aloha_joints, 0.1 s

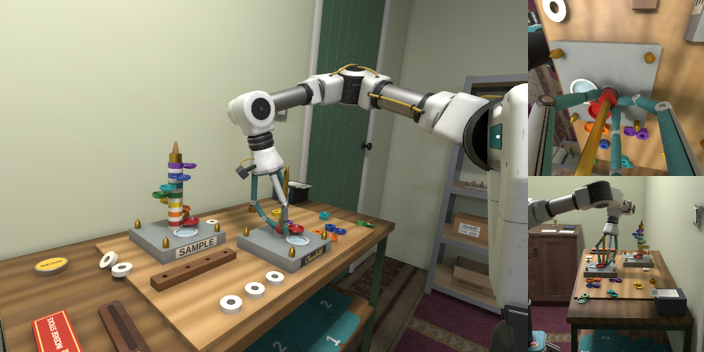R joints 121 22 -117 95 -67 88 -80, 479 -65 68, -17 -24 -96, 82 -58 0, 23, tips 0 -34 200, 7 5 200, -8 5 200. Torso joints 236. Base. Camera 153 497 310, 55 -81 -18, -82 -57 7
[2.104, 0.376, -2.037, 1.651, -1.175, 1.542, -1.404, 0.13, 0.000, -0.034, 0.200, 0.007, 0.005, 0.200, -0.008, 0.005, 0.200, 0.236, 0.000, 0.000, 0.000]

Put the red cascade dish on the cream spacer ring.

[2.105, 0.376, -2.037, 1.651, -1.175, 1.542, -1.404, 0.05, 0.000, -0.033, 0.199, 0.007, 0.004, 0.199, -0.007, 0.004, 0.200, 0.236, 0.000, 0.000, 0.000]
